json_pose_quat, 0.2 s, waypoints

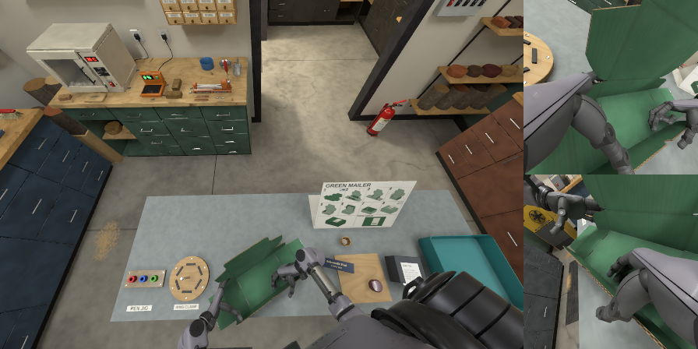R 87 -65 34, -67 52 -53, 73 58 -35, 60, tips 14 9 124, 24 84 125, 5 83 125, -11 40 66, -27 38 59. L 163 109 69, -32 -79 -53, -91 11 39, 96, tips 15 37 107, 29 -132 104, 5 -133 105, -19 -133 101, -45 -125 82. Base. Camera 217 -29 973, 41 -21 -89, -46 -89 0
{"right": {"position": [0.087, -0.065, 0.034], "rotation": [0.480, -0.452, -0.750, -0.055], "gripper": 0.060, "thumb": [0.014, 0.009, 0.124], "index": [0.024, 0.084, 0.125], "middle": [0.005, 0.083, 0.125], "ring": [-0.011, 0.040, 0.066], "little": [-0.027, 0.038, 0.059]}, "left": {"position": [0.163, 0.109, 0.069], "rotation": [0.456, 0.645, -0.590, 0.167], "gripper": 0.096, "thumb": [0.015, 0.037, 0.107], "index": [0.029, -0.132, 0.104], "middle": [0.005, -0.133, 0.105], "ring": [-0.019, -0.133, 0.101], "little": [-0.045, -0.125, 0.082]}, "base": [0.000, 0.000, 0.000]}

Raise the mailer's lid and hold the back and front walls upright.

{"right": {"position": [0.085, -0.068, 0.026], "rotation": [0.489, -0.449, -0.746, -0.048], "gripper": 0.066, "thumb": [0.009, 0.012, 0.124], "middle": [0.005, 0.101, 0.126], "little": [-0.027, 0.037, 0.059]}, "left": {"position": [0.153, 0.093, 0.064], "rotation": [0.428, 0.679, -0.555, 0.218], "thumb": [0.016, 0.037, 0.107], "middle": [0.005, -0.134, 0.105]}}
